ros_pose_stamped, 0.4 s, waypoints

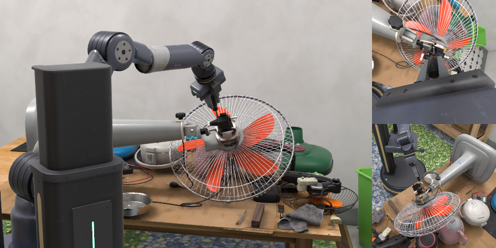R 244 -669 365, 37 -54 -75, -6 -82 56, 21. Camera -1120 415 683, 79 -57 -22, -58 -82 1
pose: {position: {x: 0.2443, y: -0.6692, z: 0.3647}, orientation: {x: 0.936, y: 0.026, z: 0.189, w: 0.295}}
gripper: {position: 0.0207}

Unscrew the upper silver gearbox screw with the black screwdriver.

pose: {position: {x: 0.2464, y: -0.6679, z: 0.3605}, orientation: {x: 0.935, y: -0.067, z: 0.218, w: 0.271}}
gripper: {position: 0.0002}
